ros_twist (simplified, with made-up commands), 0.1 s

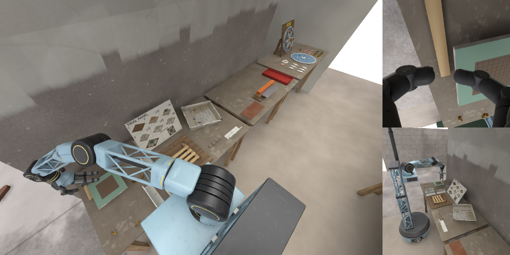R 728 471 74, -22 -19 -96, -16 -96 23, 25, tips 0 -28 157, 30 120 161, 0 20 159, -30 121 161. Base. Head -43 50. Camera -3 151 1079, 47 -44 -77, -68 -73 0

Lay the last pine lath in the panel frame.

twist: {linear: {x: 0.021, y: 0.006, z: -0.001}, angular: {x: -0.01, y: -0.14, z: -1.47}}
gripper: {position: 0.026}
thumb: {thumb_x: 0.000, thumb_y: 0.000, thumb_z: 0.000}
index: {index_x: 0.000, index_y: -0.022, index_z: 0.018}
middle: {middle_x: 0.000, middle_y: 0.000, middle_z: 0.000}
ring: {ring_x: 0.000, ring_y: -0.014, ring_z: 0.009}
cmd_vel: {linear: {x: 0.000, y: 0.000}, angular: {z: 0.00}}
head: {pan: 0.00, tilt: 0.00}
